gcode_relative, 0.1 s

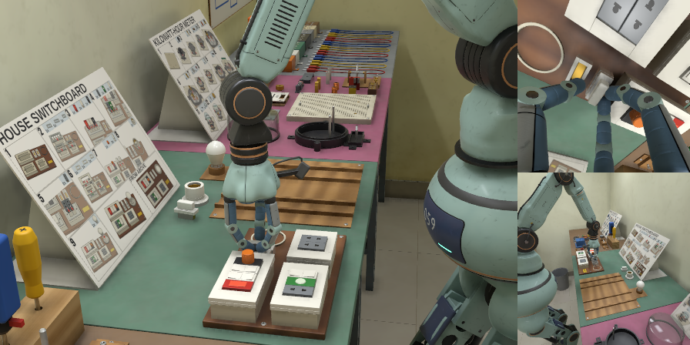R 415 28 54, -2 4 -100, 40 91 3, 20, tips 0 -34 145, 10 5 145, -8 5 148. Base. Camera 613 1020 611, -19 -90 -39, -98 22 -3

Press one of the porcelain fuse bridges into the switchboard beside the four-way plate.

G91 G1 X0.0 Y0.0 Z0.0 A0.0 B0.0 C0.0 S15.5
M100 (thumb) 0.0 1.0 1.1
M100 (index) -1.7 0.1 1.0
M100 (middle) -0.7 0.1 -1.9
